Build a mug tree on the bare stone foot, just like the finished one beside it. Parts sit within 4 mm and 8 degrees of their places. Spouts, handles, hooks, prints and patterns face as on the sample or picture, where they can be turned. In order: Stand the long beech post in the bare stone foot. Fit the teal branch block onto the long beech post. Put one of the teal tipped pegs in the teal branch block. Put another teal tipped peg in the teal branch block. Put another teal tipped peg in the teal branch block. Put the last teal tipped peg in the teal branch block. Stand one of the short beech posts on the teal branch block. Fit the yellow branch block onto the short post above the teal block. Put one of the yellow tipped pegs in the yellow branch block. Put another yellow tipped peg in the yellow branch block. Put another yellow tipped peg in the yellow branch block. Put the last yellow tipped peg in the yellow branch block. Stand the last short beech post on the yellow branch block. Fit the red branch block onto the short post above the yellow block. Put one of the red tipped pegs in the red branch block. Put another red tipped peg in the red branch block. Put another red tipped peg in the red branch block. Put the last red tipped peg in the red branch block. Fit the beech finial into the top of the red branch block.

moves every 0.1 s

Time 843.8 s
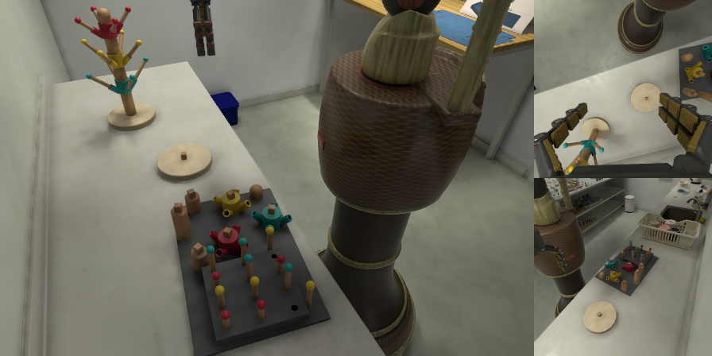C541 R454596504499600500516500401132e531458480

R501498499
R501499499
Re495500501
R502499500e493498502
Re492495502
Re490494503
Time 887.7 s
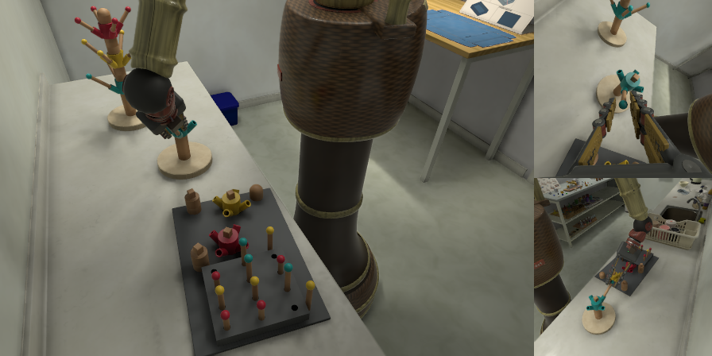C541 R438625443489573568569457558029e482485438

R504480482498499505500
R506483481497499508500
R513483472493501510500
R521484461489504511500
R530486451483509512500
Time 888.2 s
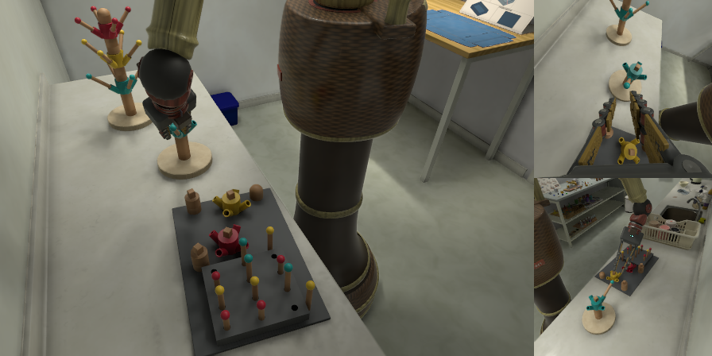C541 R445617428478578559576476560029e493476435

R536491446478513511500
R538495443474516509500
R539499445473519506500
R535503451475519502500
R531507458479517499500
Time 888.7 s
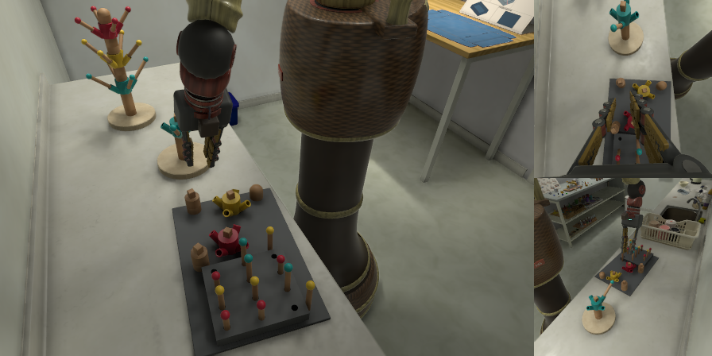C541 R464617400481594528592508537029e506465435

R529511461482517497500
R529515461483517496500
R532522458484517494500
R534528456485517492500
R531531462488515492500
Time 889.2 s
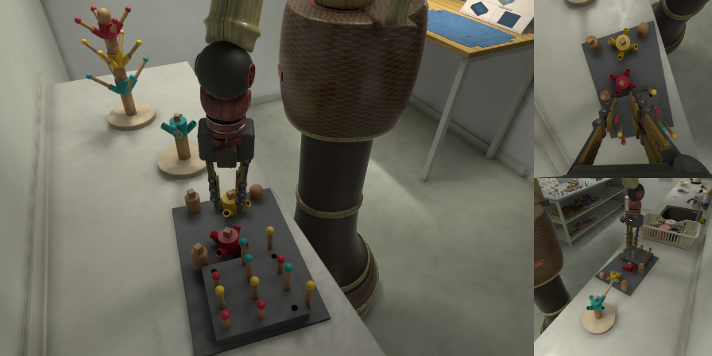C541 R480628378495600505600505506029e510470430

R523531471491511494500
R514525484495506496500
R506517494497503498500
R502509500
R501503502
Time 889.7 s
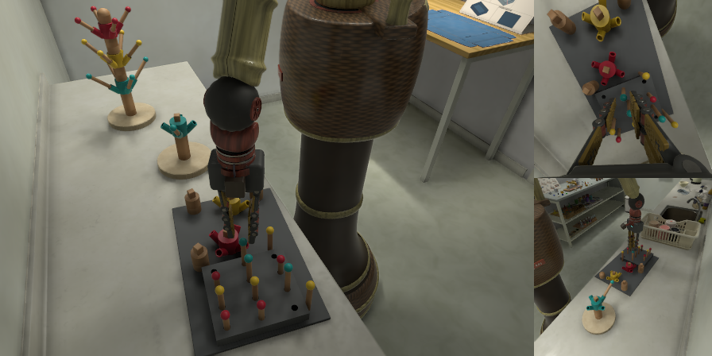C541 R485638371499600500600501498028e510480425

hold
hold
hold
hold
hold
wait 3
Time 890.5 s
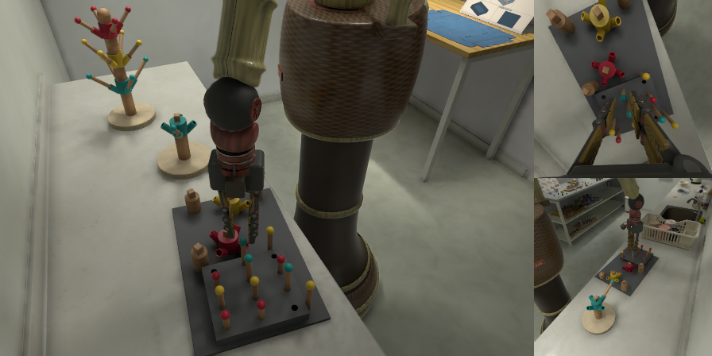C541 R485638371499600499600500498028e509480425

R501504501500500501500
R501512501500500502500
R502522502
R501527501
R500532501500500501500
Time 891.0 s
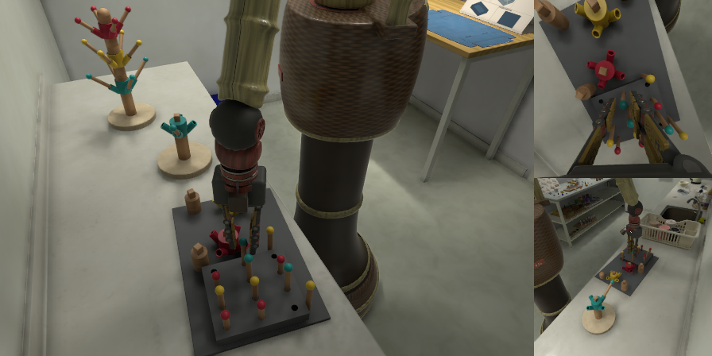C541 R485648371498600500600502498029e509487422

R500532501500500501478
R500526501
R501517501
R501507502
hold
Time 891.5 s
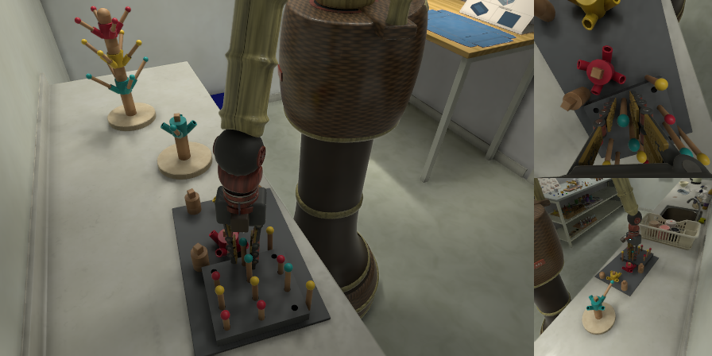C541 R485659371497600500600503498027e508498419

hold
R500497500499500500478
R500498500
hold
hold
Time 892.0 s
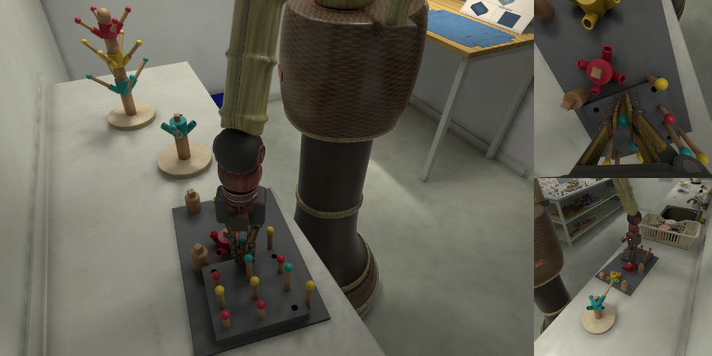C541 R485659371498600499600502498012e508497419

hold
hold
hold
hold
R501490501
R501482501
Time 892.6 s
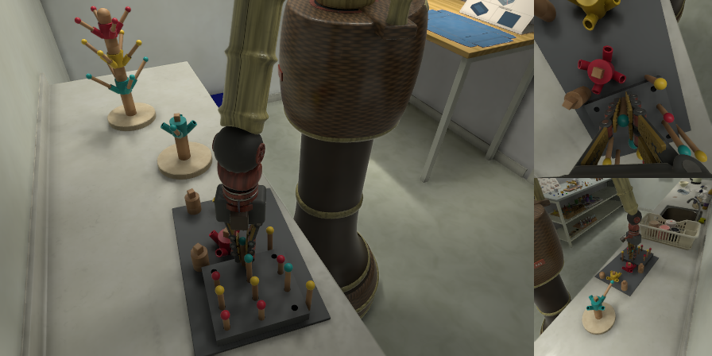C541 R485657371497600499600503498011e508497419

R500475502500501500500
R499473506500502500500
R497472514499505499500
R496472524499509497500
R492470536498516494500
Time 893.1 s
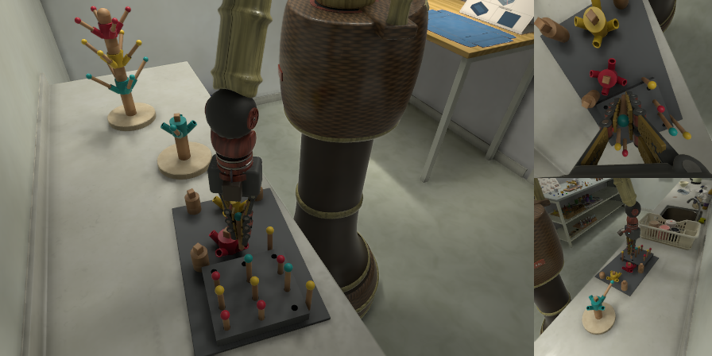C541 R483644378500600497599500488011e507484425

R489467546498522492500
R486466556498528491500
R486468561498534489500
R485472564498539487500
R485475564499541486500
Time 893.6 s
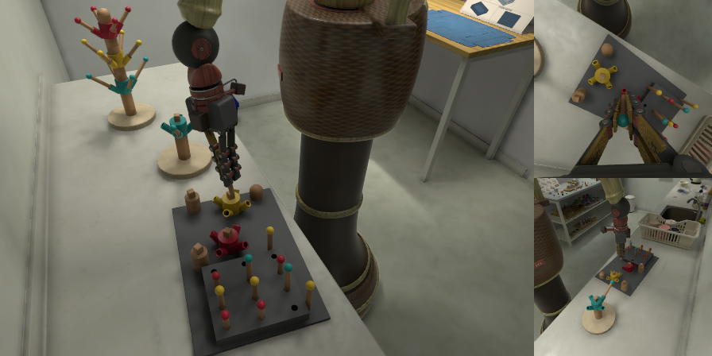C541 R475630404513599489580483442011e496466447

R485479563500542485500
R484482561500542484500
R484486560499542484500
R483487560499542483500
R482489561499541482500
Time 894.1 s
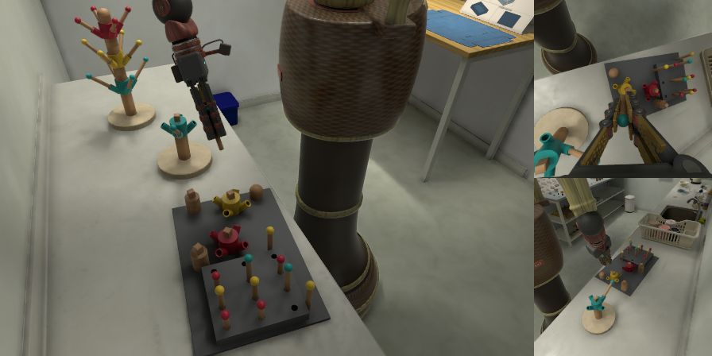C541 R465620438527591469503467406011e483460475

R481491561499541482500
R479494562498540482500
R477497564497540482500
R474500564496537483500
R471503562496534484500
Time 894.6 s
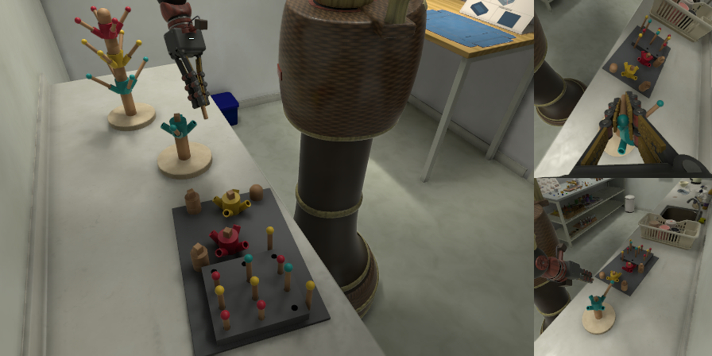C541 R451619471524580445432473431011e470463507

R468507557495530487500
R466511551495526489500
R466514540496519492500
R469515529498513494500
R476513516500509497500
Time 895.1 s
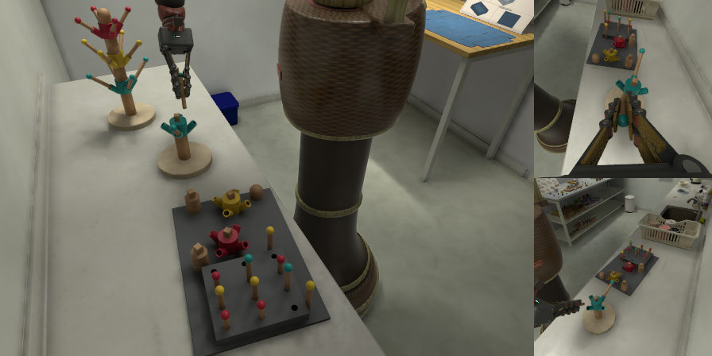C541 R434626493514571431409483463011e461477531

R484509507501505499500
R493504501501502500500
R498500500
hold
hold
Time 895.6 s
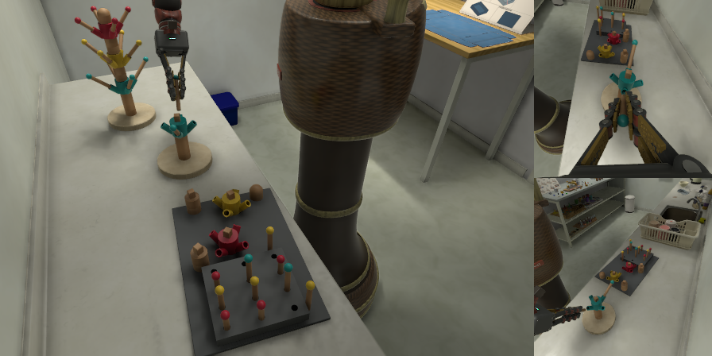C541 R431628494513572432407484466011e460480533

hold
R500499499
hold
hold
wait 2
R502499499
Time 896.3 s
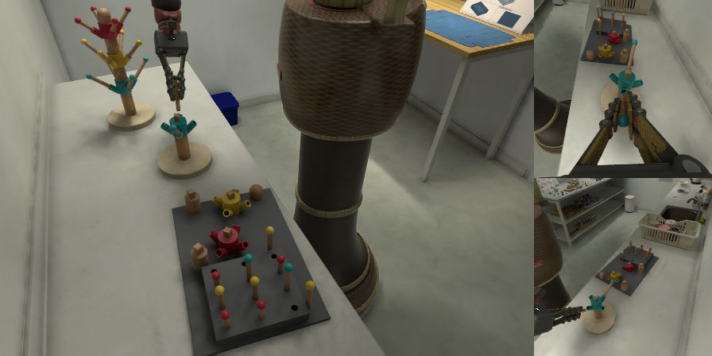C541 R431628494513572432407484466011e460480533

R502499498
hold
hold
hold
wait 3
R503496494502502502500
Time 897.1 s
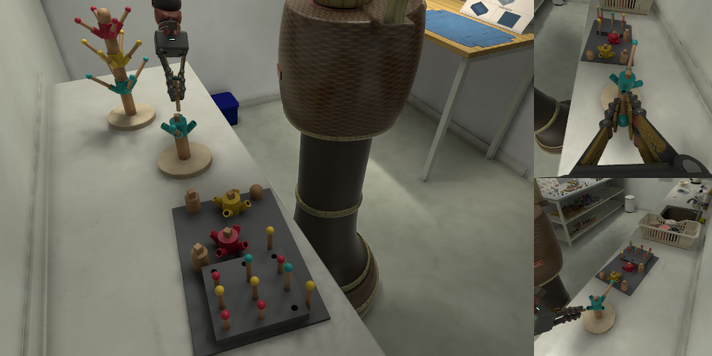C541 R431628494513572432407484466011e459480533

R505496489504503503500
R505498489
R504503491502500501500
R502506494
R501507496499497503500
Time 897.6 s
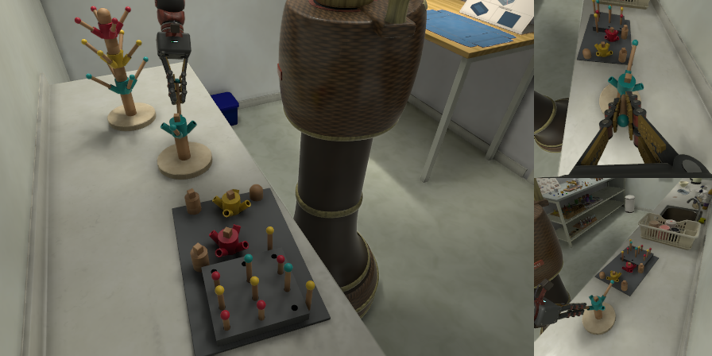C541 R432629489509575434407483467011e461478528

R500508498496482516500
R501509500492466531500
R500507501490457540500
R500506502489456543500
R499507501489456544500
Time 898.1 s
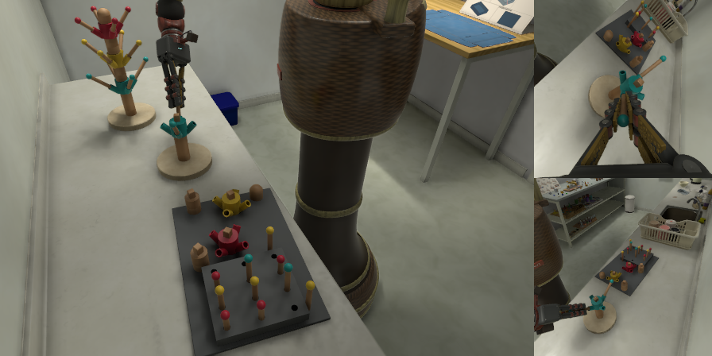C541 R431632490510569429458438434011e461486531

R500507500489457544500
R500506500490458545500
R501504499491460546500
R501502498492461547500
R502502498493461547500
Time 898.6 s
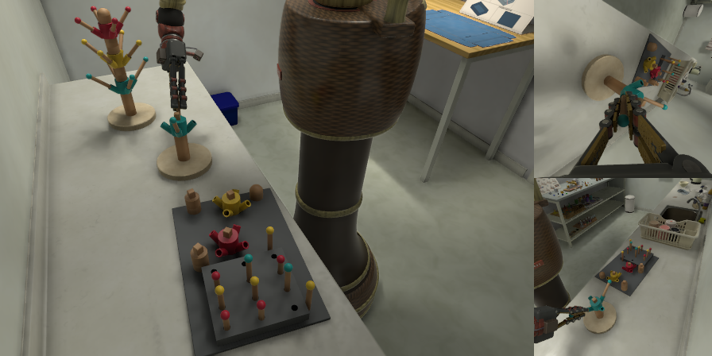C541 R431634490512564424552431450011e463494533

R502502498493461547500
R502502498494466541500
R503501499499493510500
R505501499505523477500
R506501499507539458500
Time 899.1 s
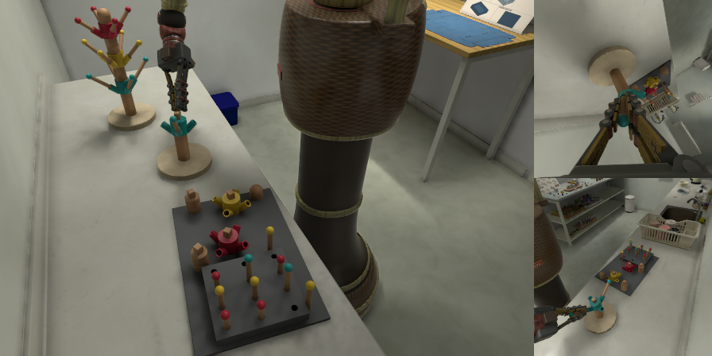C541 R431635490510563423588459477011e466495533

R506501499506541453500
R504501498505541452500
R503501498505537454500
R502501498503524470500
R502500499502510487500
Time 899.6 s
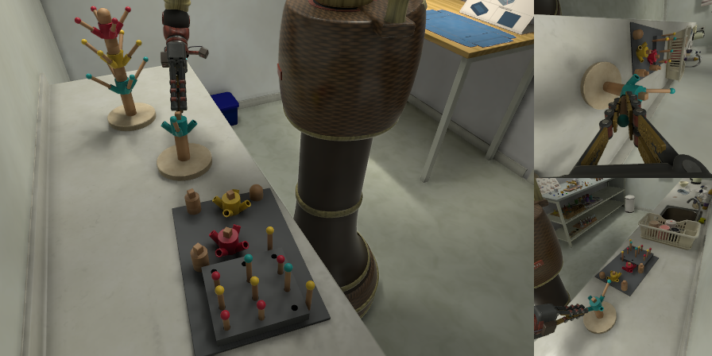C541 R432636490508564423512423437011e462493534

hold
hold
R502501497498483518500
R501502496496466536500
R500503494494458545500
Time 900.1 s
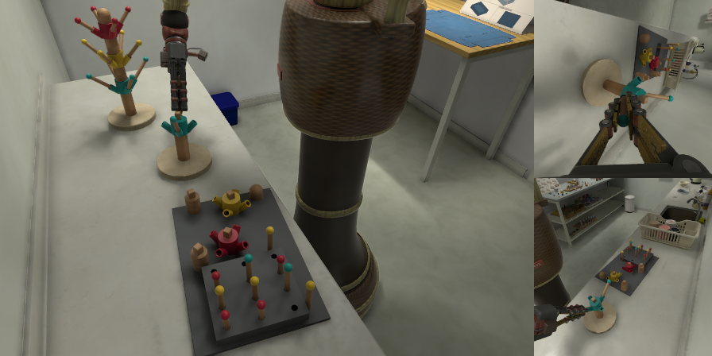C541 R432636489509563423530425441011e463494533

R500504494494458547500
R500504494493459548500
R501504495495466542500
R503504496500493511500
R505504497505520480500
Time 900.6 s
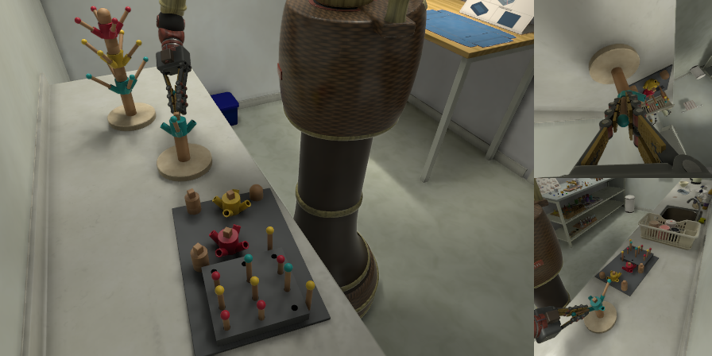C541 R431636488512561422596473493011e465498531

R506504498506522477500
R505503498504510489500
hold
hold
R504500498504500499500
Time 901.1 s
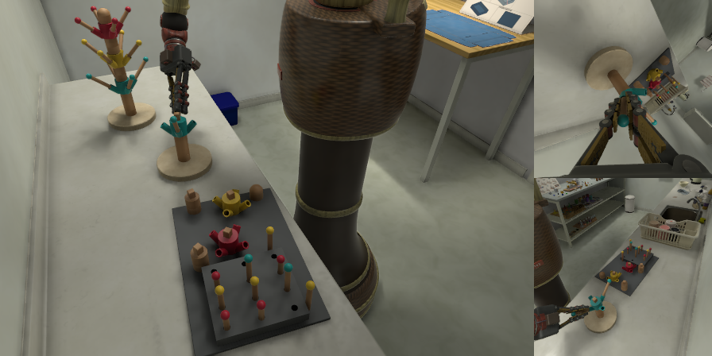C541 R431636488509562422583452471011e465496532

R503498498507500499500
R503495498509500500500
R503494499509500500517
hold
hold
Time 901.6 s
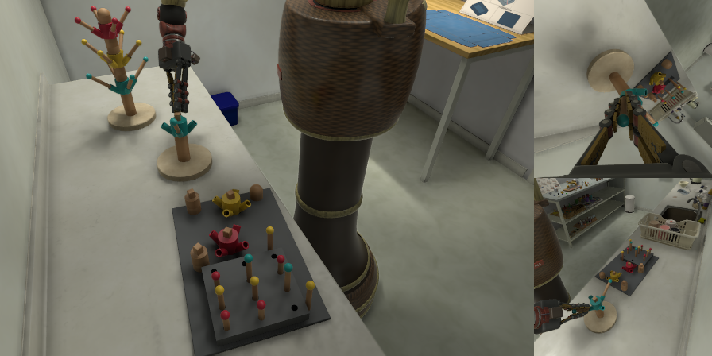C541 R432635487508570429583456466011e467489528

hold
hold
hold
hold
hold
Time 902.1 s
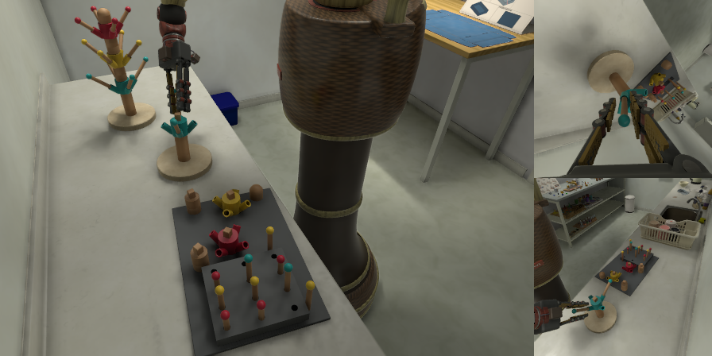C541 R432635488509570430583455466029e467489528

R501497500
R500493505
R500488511
R499482516
R500478519
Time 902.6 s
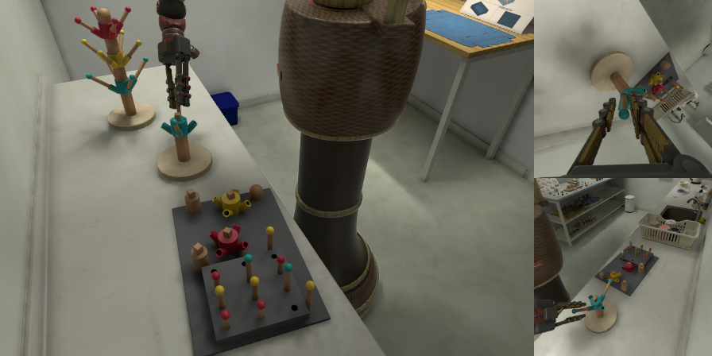C541 R431631491508571430583456466029e468486530

R499478520500500501500
R499480519500500502500
R499483513500501504500
R500485505500502506500
R504481493501500504500
